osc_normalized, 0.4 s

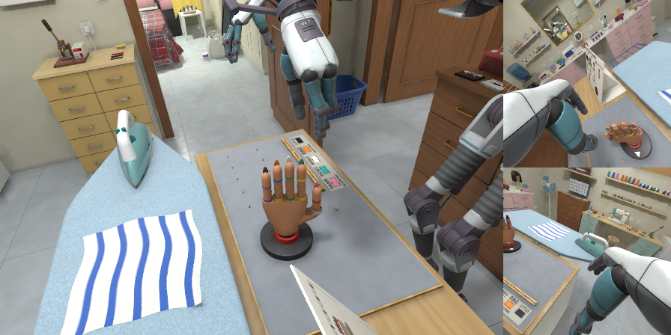R 660 -363 268, -6 25 -97, 97 24 0, 119, tips 21 -14 152, 30 130 154, 6 130 154. L 688 204 307, -5 1 -100, 10 -99 -2, 34, tips 21 -21 153, 22 -96 155, 9 -54 93. Camera 873 660 573, -13 -79 -60, -97 22 -10

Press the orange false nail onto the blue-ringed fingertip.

[0.001, 0.000, 0.000, 0.000, 0.000, 0.000, -1.00, 0.000, 0.000, 0.000, 0.000, 0.000, 0.000, 0.000, 0.000, 0.000, -0.052, -0.001, 0.030, -0.014, -0.055, 0.003, 0.01, -0.001, 0.086, 0.002, -0.001, -0.088, 0.001, 0.000, 0.000, 0.000]
